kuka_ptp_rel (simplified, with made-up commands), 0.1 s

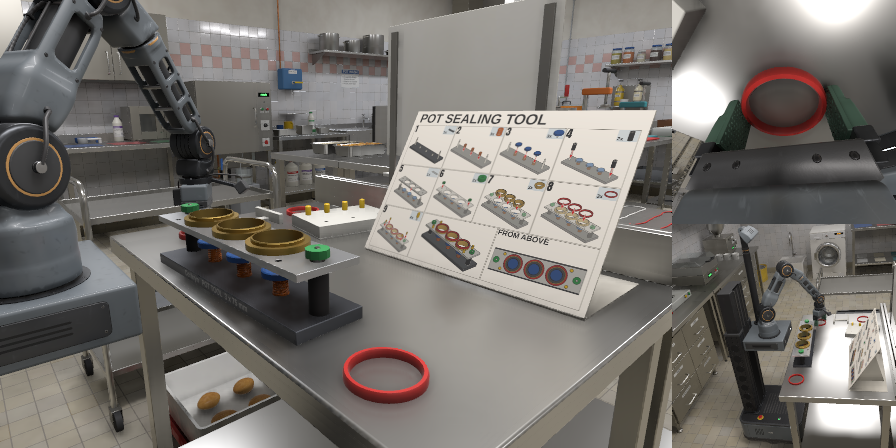R joints -31 27 119 0 35 60, 395 198 19, -1 -1 -100, -49 -87 1, 88. Torso joints 519. Base. Camera 24 -754 273, 60 76 -24, 78 -62 -1

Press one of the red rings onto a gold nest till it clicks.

PTP_REL {A1 0.43, A2 -2.05, A3 0.42, A4 0.02, A5 1.62, A6 -0.45}
GRIP(78.0)
